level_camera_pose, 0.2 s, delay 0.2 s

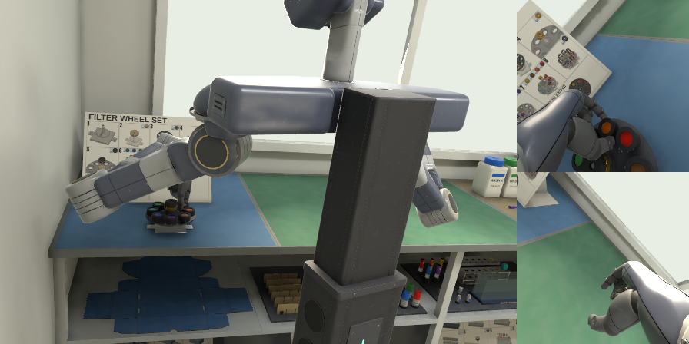R 374 396 1377, 0 100 0, -47 0 88, 32, tips 15 15 125, 15 79 126, 6 44 74, -10 40 66, -21 39 59. L -169 551 1261, 0 100 0, -8 0 -100, 16, tips 15 -25 124, 19 -67 125, 6 -45 63, -10 -43 56, -22 -41 51. Base. Camera 613, 4 32 95, 99 -11 0
R594599594500600500453500588032t500500500i500500500m500500500r500500500l500500500 L458638565500600500492500400016t500500500i500500500m500500500r500500500l500500500 B500500500

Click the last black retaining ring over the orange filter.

Ri500501500 L458637565500600500491500400022t499505500i496495500l501501501
